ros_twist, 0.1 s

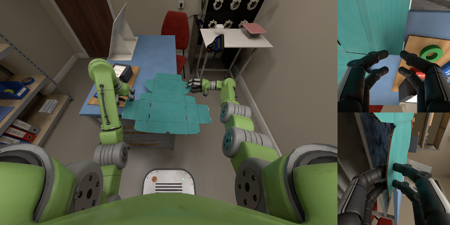R 690 -133 840, 21 95 -21, 0 22 98, 0, tips 18 -9 146, 18 5 145, -18 2 144, -18 -11 145. L 527 238 912, 34 0 -94, 0 100 0, 20, tips 18 18 147, 18 -18 147, -18 -18 147, -18 18 147. Base. Head 0 57. Camera 104 -1 1408, 54 0 -84, 0 -100 0

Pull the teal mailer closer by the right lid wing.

right_twist: {linear: {x: 0.001, y: 0.073, z: 0.012}, angular: {x: 0.01, y: 0.01, z: 0.04}}
right_gripper: {position: 0.001}
right_thumb: {thumb_x: 0.000, thumb_y: 0.000, thumb_z: 0.000}
right_index: {index_x: 0.000, index_y: 0.014, index_z: 0.017}
right_middle: {middle_x: 0.000, middle_y: 0.000, middle_z: 0.000}
right_ring: {ring_x: 0.000, ring_y: 0.000, ring_z: 0.000}
left_twist: {linear: {x: 0.000, y: 0.003, z: -0.005}, angular: {x: 0.00, y: 0.00, z: 0.00}}
left_gripper: {position: 0.020}
left_thumb: {thumb_x: 0.000, thumb_y: 0.000, thumb_z: 0.000}
left_index: {index_x: 0.000, index_y: 0.000, index_z: 0.000}
left_middle: {middle_x: 0.000, middle_y: 0.000, middle_z: 0.000}
left_ring: {ring_x: 0.000, ring_y: 0.000, ring_z: 0.000}
cmd_vel: {linear: {x: 0.000, y: 0.000}, angular: {z: 0.00}}
head: {pan: 0.00, tilt: 0.00}
